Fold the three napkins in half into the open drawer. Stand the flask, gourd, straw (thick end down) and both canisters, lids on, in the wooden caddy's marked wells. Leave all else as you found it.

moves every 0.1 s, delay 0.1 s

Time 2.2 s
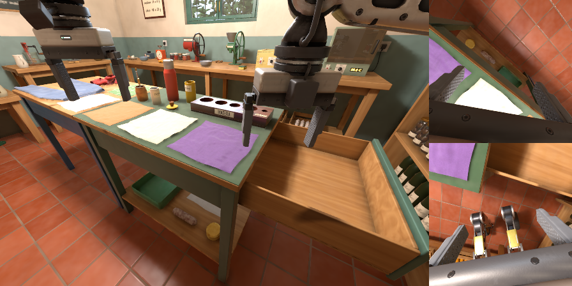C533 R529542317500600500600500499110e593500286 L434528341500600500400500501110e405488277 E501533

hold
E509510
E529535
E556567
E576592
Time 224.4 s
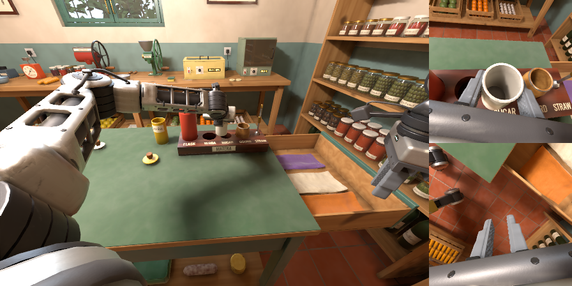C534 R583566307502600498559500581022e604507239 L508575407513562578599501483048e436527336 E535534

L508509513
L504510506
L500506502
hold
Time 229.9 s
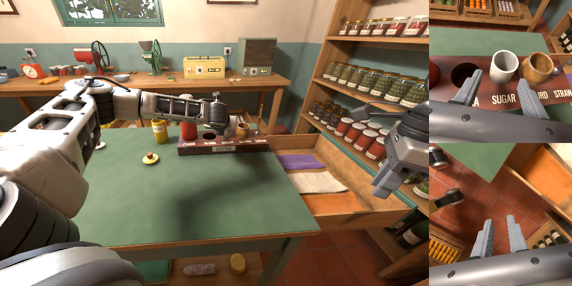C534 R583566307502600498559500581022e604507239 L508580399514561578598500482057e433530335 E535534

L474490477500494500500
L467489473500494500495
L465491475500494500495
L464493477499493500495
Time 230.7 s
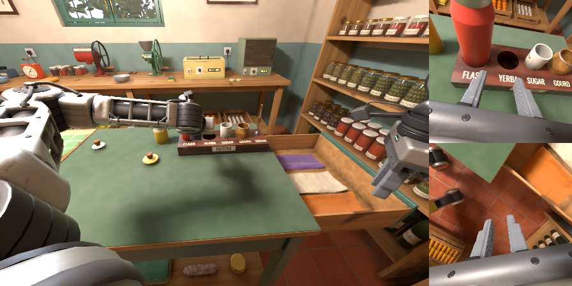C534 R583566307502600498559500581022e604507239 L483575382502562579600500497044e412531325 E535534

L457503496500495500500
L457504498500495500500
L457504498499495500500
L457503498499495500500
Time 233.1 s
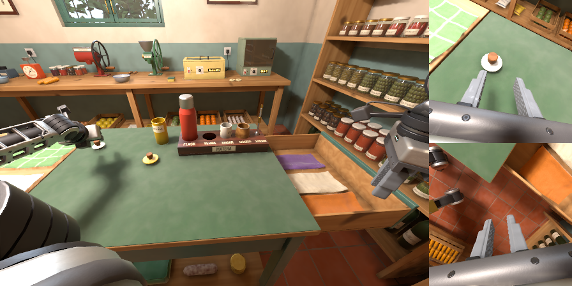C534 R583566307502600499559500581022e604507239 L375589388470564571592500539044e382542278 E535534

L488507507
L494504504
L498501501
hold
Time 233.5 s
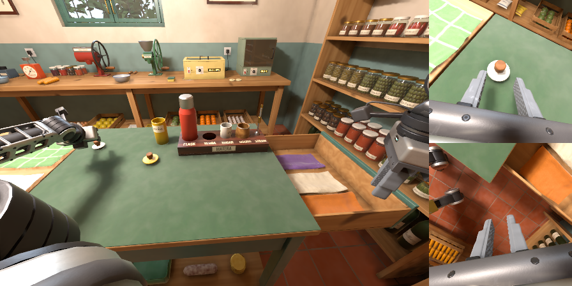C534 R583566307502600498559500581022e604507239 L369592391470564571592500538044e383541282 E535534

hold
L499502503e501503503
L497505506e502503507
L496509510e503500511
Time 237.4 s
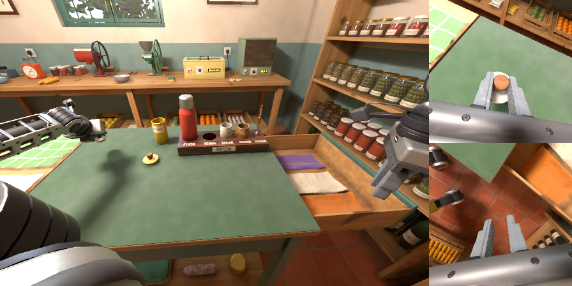C534 R583566307502600498559500581022e604507239 L381585392474564572594500533022e383541281 E535534

L534488480500504500500e498503487
L534488480500504500500e498500488
L535489482500503499500e499499493
L537491486499504499500e500501499
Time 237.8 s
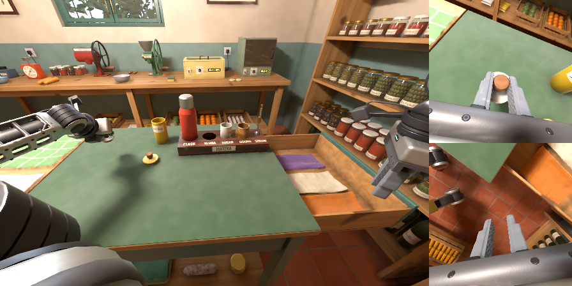C534 R583566307502600498559500581022e604507239 L395579383478564574596501528022e382542275 E535534

L539493490499505500500
L540495495500505500500
L541497498500504500500
L542497500500505500500e504499521
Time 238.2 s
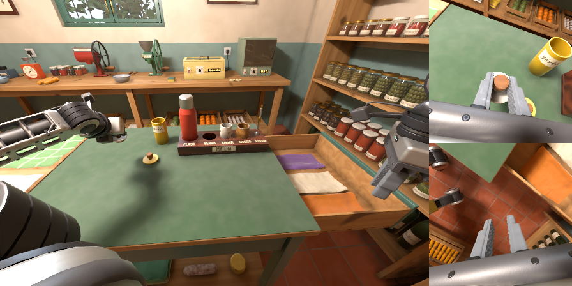C534 R583566307502600498559500581022e604507239 L412576378483565575598500522022e382542276 E535534

L542497500500505500500
L541497499500505499500
L541497499500505500500
L541497499500505500500
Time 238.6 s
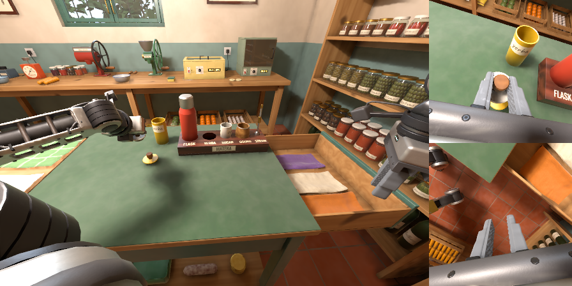C534 R583566307502600498559500581022e604507239 L430574378489565576599500515022e384540286 E535534

L542497499500504500500
L542497499500505500500
L541497499500505500500
L541497500499505500500
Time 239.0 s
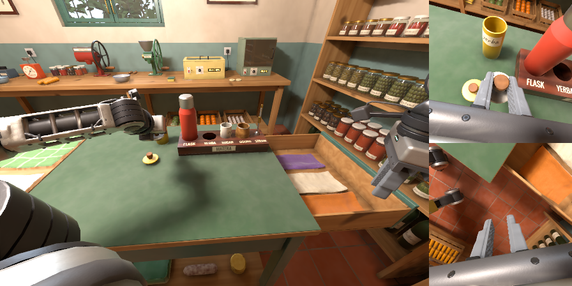C534 R583566307502600498559500581022e604507239 L448573378494564576600500508022e389537299 E535534

L541497502500505500500
L540497507500504500500
L539497511500504500500
L538498515500505499500
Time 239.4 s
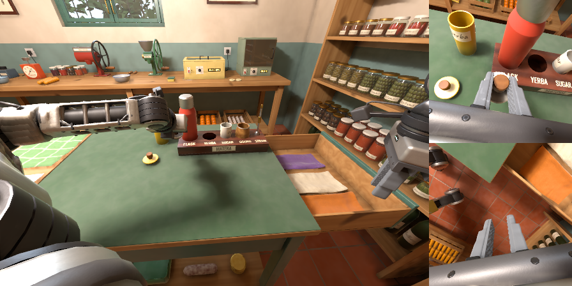C534 R583566307502600498559500581022e604507239 L465572379499565576600501501022e398534313 E535534

L537499518500505499500e528490524
L536498520500504500500e530490524
L536497521500504500500e529491521
L536499520500505500500e531492519
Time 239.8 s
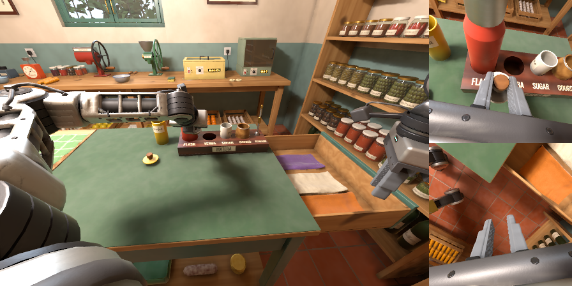C534 R583566307502600499559500581022e604507239 L482571387504565576600500495022e411530324 E535534

L535498520501505500500e531494517
L535499520500504500500
L534500522500504500500
L531500526500504499500
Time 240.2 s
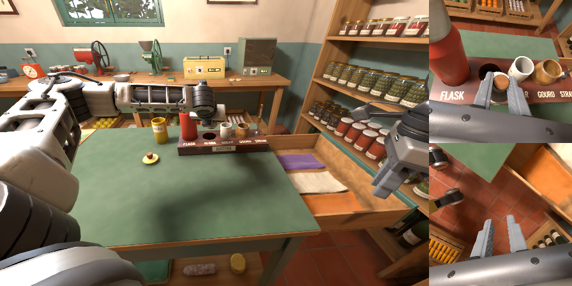C534 R583566307502600498559500581022e604507239 L497570396509565575599500488022e424527332 E535534

L527502528500504499500
L520505527501503500500
L515507522501502500500
L509509515
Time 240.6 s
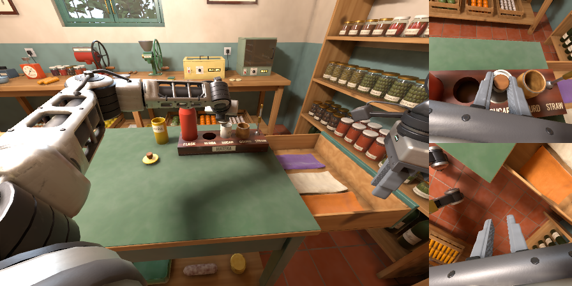C534 R583566307502600498559500581022e604507239 L509571407513565575599500483022e437528336 E535534

L505510508
L501507503
hold
hold
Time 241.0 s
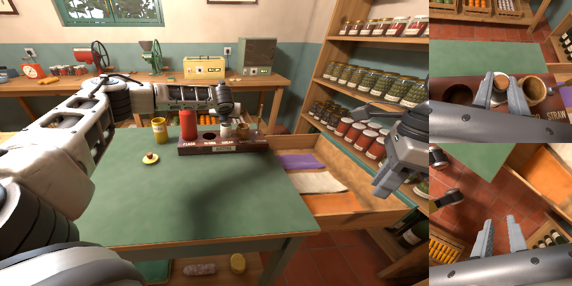C534 R583566307502600498559500581022e604507239 L512575412514565575598500482022e441529337 E535534

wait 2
L500501500
L499502500
L499503500
L500504500
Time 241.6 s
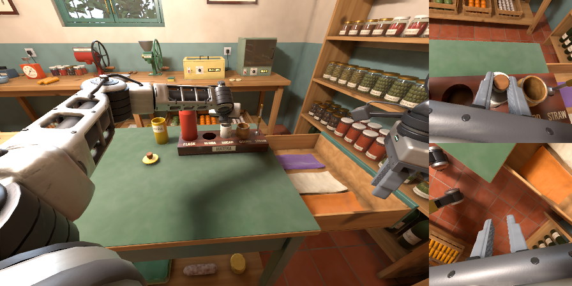C534 R583566307502600498559500581022e604507239 L511575412514565575598500482022e441530337 E535534

L500504500
L500503500
L500503500
L500503499
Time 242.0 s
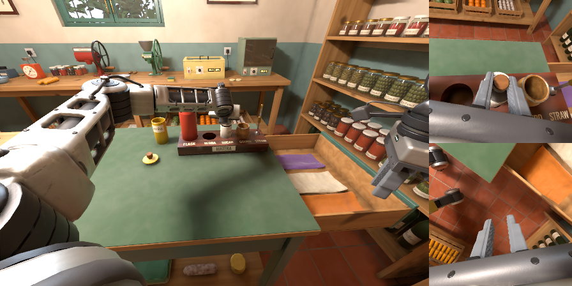C534 R583566307502600498559500581022e604507239 L511577412514565575598500482022e441530337 E535534

L500503499
L499503500
L499505500
L500506500
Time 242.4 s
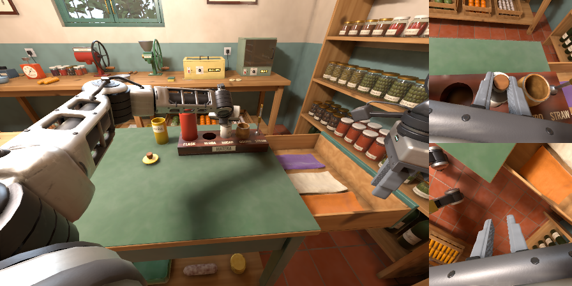C534 R583566307502600498559500581022e604507239 L511578412514564575598500482022e441531338 E535534

L500500500500500500500
hold
hold
hold
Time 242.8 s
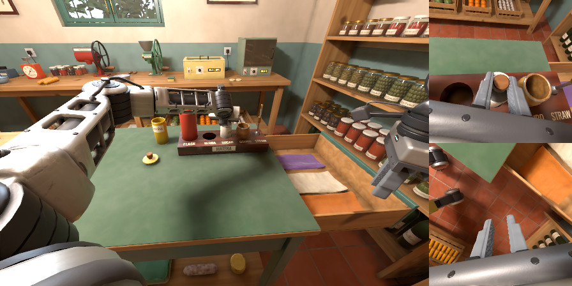C534 R583566307502600498559500581022e604507239 L511578412514564575598500482022e440531337 E535534

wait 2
L500500500
L500502500499500501500
L500505500
L500507500
L499509500
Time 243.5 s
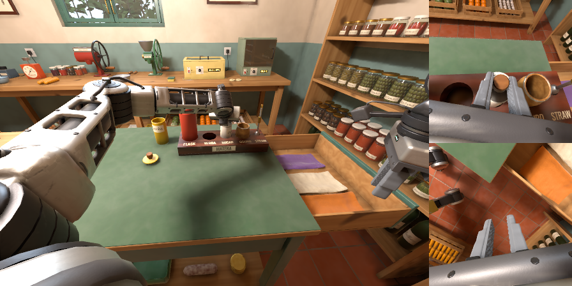C534 R583566307502600499559500581022e604507239 L511578412513565575598500482022e441531338 E535534

L499510500
hold
L499509500
L499510500
hold
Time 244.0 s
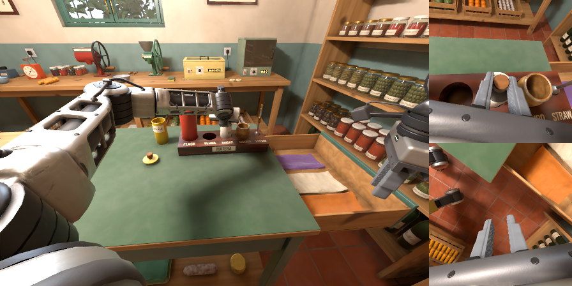C534 R583566307502600499559500581022e604507239 L512579412514564576598500482022e441532338 E535534

L499511500
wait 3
L499512499
L499514499
L499516500
L499518500
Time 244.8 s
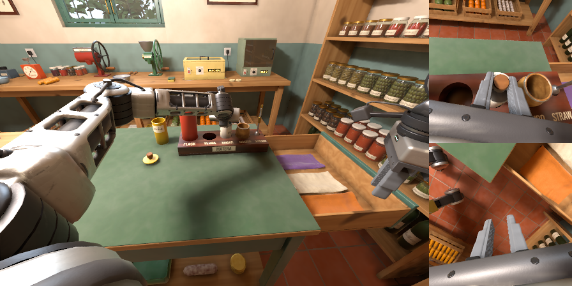C534 R583566307502600499559500581022e604507240 L512579412514563576598500482023e441532338 E535534

L499518499
L499519499
L499520499
hold
L499521499
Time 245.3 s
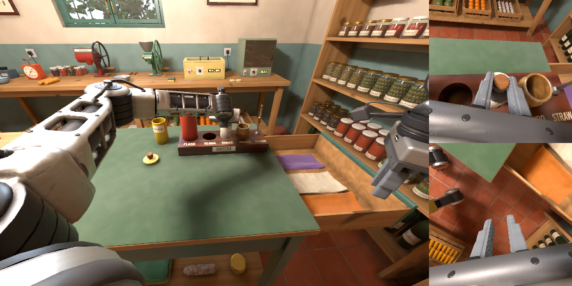C534 R583566307502600499559500581022e604507240 L512579412514562577598500482022e441532338 E535534

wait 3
L499518499
L499515499
L499513500
L499511499
hold
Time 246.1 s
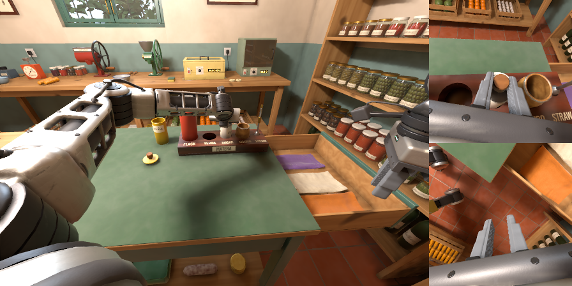C534 R583566307502600499559500581022e604507239 L512579412514563577598500482022e441532338 E535534

hold
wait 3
L499507500
L499504500
L499501500
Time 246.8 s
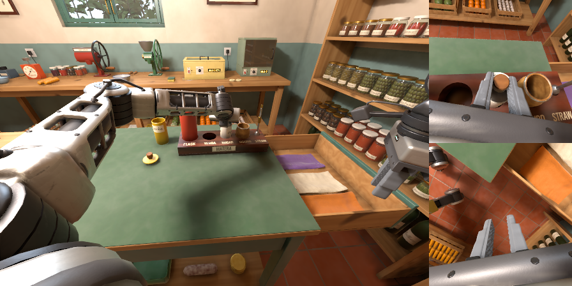C534 R583566307502600499559500581022e604507239 L512579412514564576598500482022e441532338 E535534

L499498499
L499497499
hold
hold
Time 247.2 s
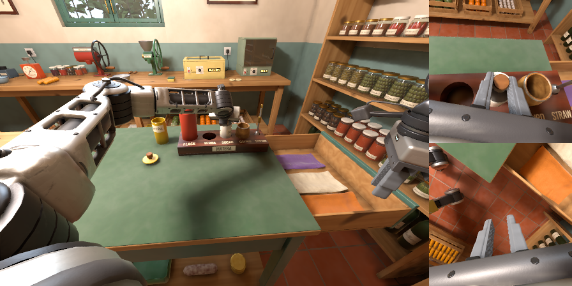C534 R583566307502600498559500581022e604507239 L511578411513565575598500482022e441531338 E535534

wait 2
L500501500
L500503500
L500503500
L500503500
hold
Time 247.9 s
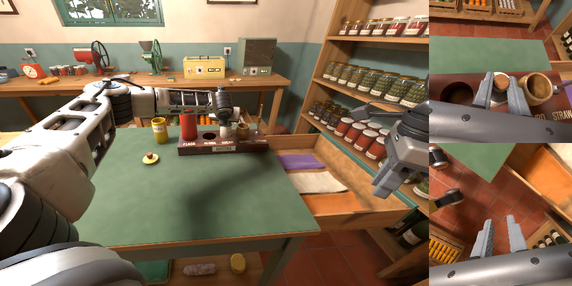C534 R583566307502600498559500581022e604507239 L511579412513565575598500482022e441531338 E535534

hold
hold
L500502500500500500517
hold
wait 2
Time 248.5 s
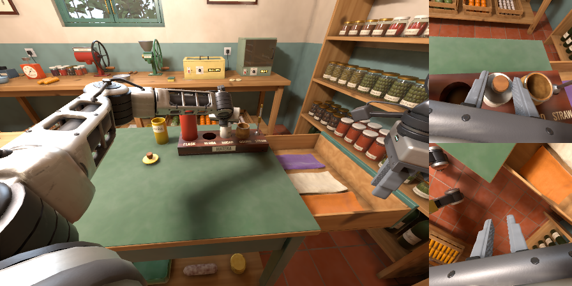C534 R583566307502600498559500581022e604507239 L511579412513564575598500482039e441532338 E535534

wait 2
L499500499
L498497495
L498492490
L498487485
L495484481
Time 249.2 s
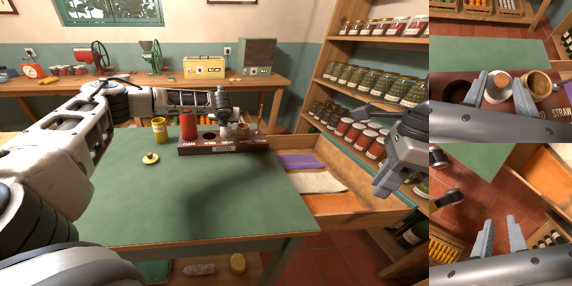C534 R583566307502600498559500581022e604507239 L511578409513565575598500482039e439531337 E535534

L491483476
L491487479
L496493490
hold
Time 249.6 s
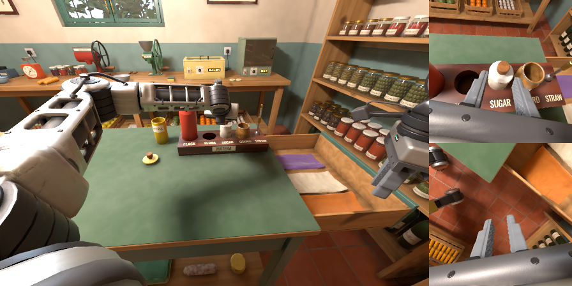C534 R583566307502600498559500581022e604507239 L508571400513565575598500482039e433529335 E535534

hold
hold
L490497489502497499536
L480495478503494499500
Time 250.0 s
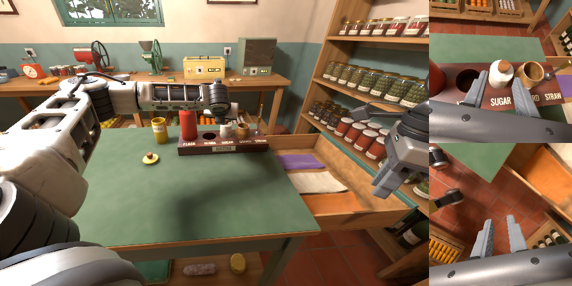C534 R583566307502600498559500581022e604507239 L508571400513565575598500482039e432529335 E535534

L474495475504494499500
L473498477504494500500
L471500479503494500500
L469501483503495500500
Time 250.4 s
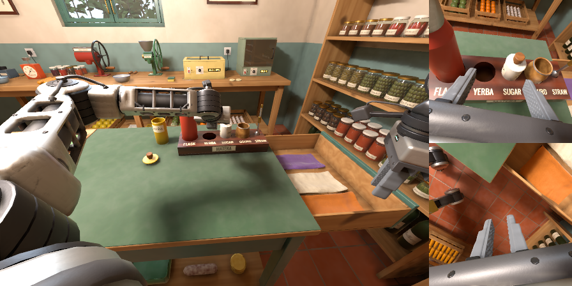C534 R583566307502600498559500581022e604507239 L498569390508560579600500491075e423529332 E535534

L466501488502495500500
L465502492501495500500
L465502495501496500500
L464503496502496500500
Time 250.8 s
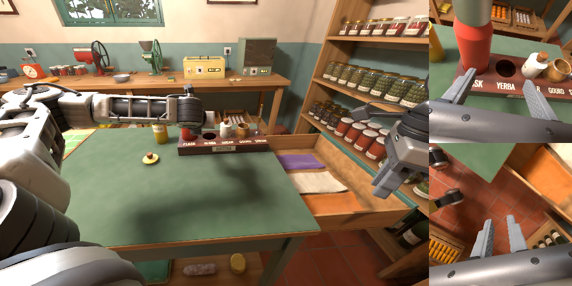C534 R583566307502600498559500581022e604507239 L484569384502558582600500498075e412532325 E535534

L464503497502496500500
L464503497501496500500
L464502498501496500500
L464502500501496500500
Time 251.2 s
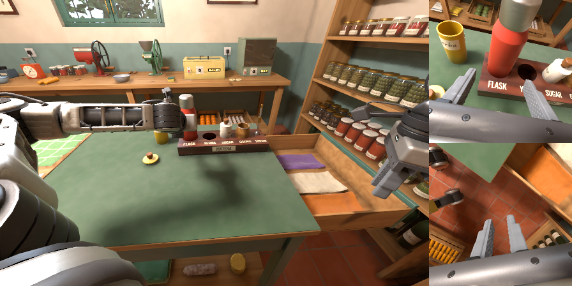C534 R583566307502600498559500581022e604507239 L468570382497556583600499504075e401534315 E535534

L465501505501496501500
L466501510501496501500
L467501515501496500500
L469501518501496500500e492505486
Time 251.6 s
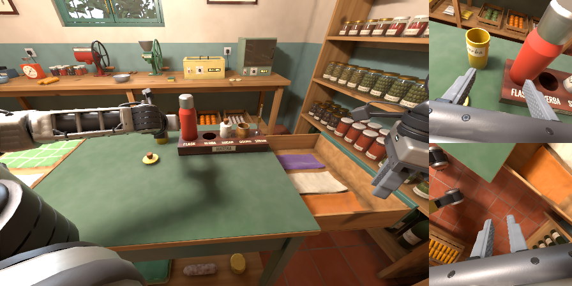C534 R583566307502600498559500581022e604507239 L453571384492554584600500510075e393535306 E535534

L472503521501497500500
L475505523501497500500
L481506522
L489507520
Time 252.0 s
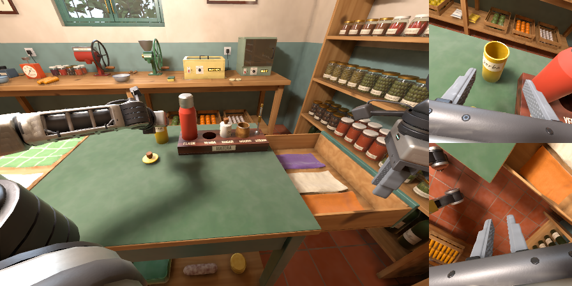C534 R583565307502600498559500581022e604507239 L440572393488553584599500515075e391536302 E535534

L495507516
L498506511
L500503506
hold
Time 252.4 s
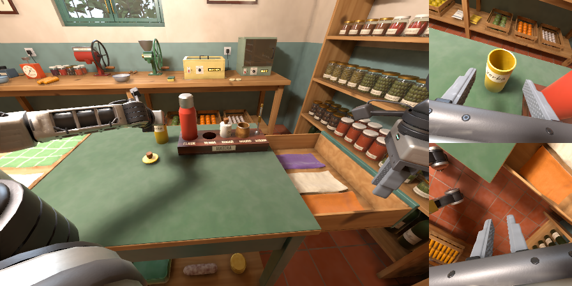C534 R583565307502600498559500581022e604507239 L437575400487553584599500515075e392535304 E535534

hold
hold
L499502504
L498505509
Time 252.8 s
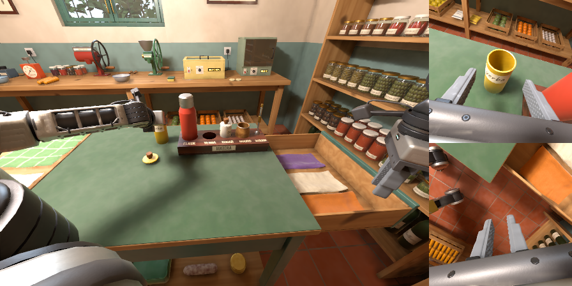C534 R583565307502600498559500581022e604507239 L437575401487553584599500515075e393535305 E535534

L498508514
L498510517
L497511518
L498511519
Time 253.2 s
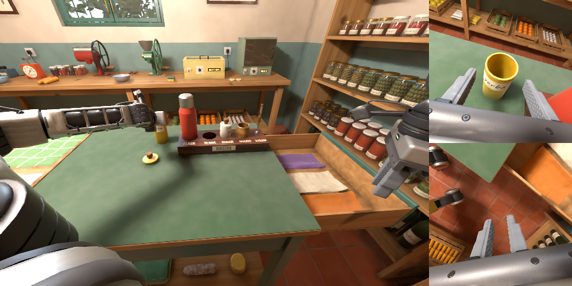C534 R583565307502600498559500581022e604507239 L436579407487553584599500515075e395535308 E535534

L498511519
L497511518
L497509514
L499506510e505497507
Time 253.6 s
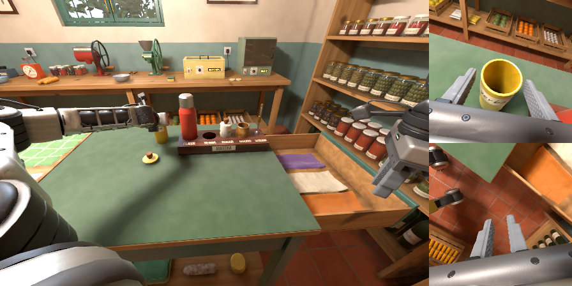C534 R583565307502600498559500581022e604507239 L435583415487553584599500515075e399535313 E535534

L499503505e503497504
L500500502e501499502
Le499500500
hold
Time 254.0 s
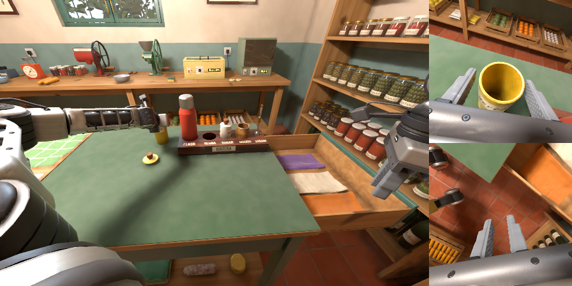C534 R583566307502600498559500581022e604507239 L434585417487553584599500515075e401535315 E535534

hold
L500500500500500500495
hold
L500500500500500500495
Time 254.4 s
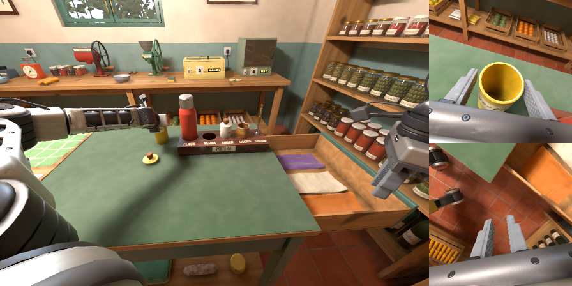C534 R583566307502600498559500581022e604507239 L434585417487553584599500515070e401535315 E535534

hold
L500500500500500500495
hold
L500500500500500500495
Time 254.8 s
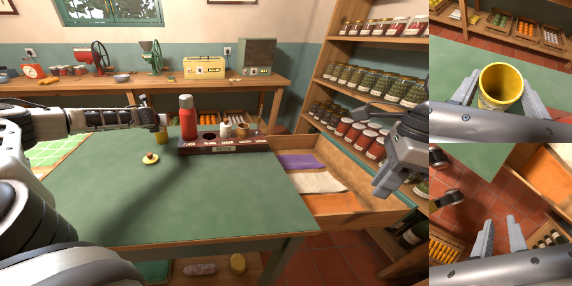C534 R583566307502600498559500581022e604507239 L434585417487553584599500515061e401535315 E535534

hold
L500500500500500500495
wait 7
L500496499
L500492498
L500486497
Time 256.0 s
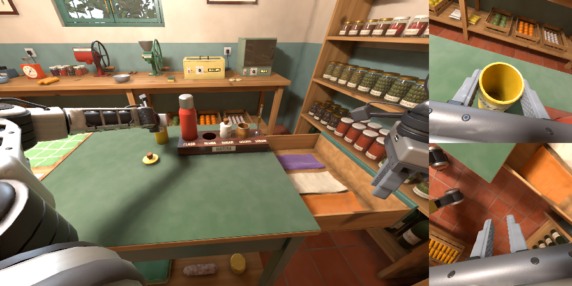C534 R583566307502600498559500581022e604507239 L434585417487553584599500515058e400535315 E535534

L500481495
L501477490
L503477485
L505481479
